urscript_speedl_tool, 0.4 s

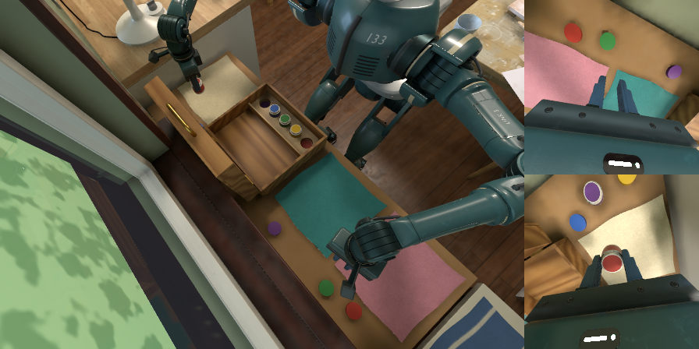R -301 689 594, -6 100 -1, -43 -1 90, 36. L 130 687 19, -10 99 -13, -76 0 65, 22. Base. Camera 829, -10 93 34, 99 10 0

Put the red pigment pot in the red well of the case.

speedl(in_tool([0.000, 0.000, 0.000, 0.00, 0.00, 0.00]), a=5) # right
rq_move(195) # right
speedl(in_tool([0.049, -0.040, 0.157, 0.00, 0.00, 0.01]), a=5) # left
rq_move(204) # left
set_base([0.000, 0.000, 0.000])
